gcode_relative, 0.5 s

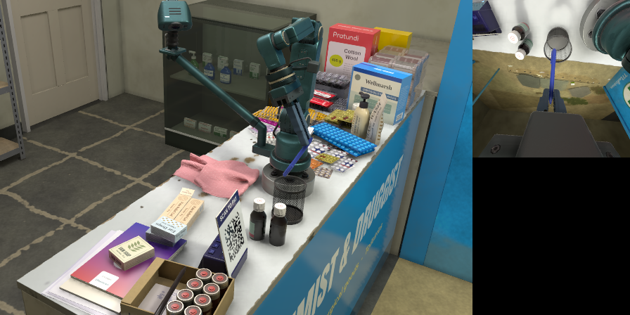R 147 94 1130, 1 49 -87, -100 -2 -2, 9. Camera 1157 482 1627, -77 -44 -46, -51 86 4

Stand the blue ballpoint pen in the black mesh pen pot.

G91 G1 X-1.8 Y2.4 Z-0.4 A0.6 B0.0 C-0.4 S5.9
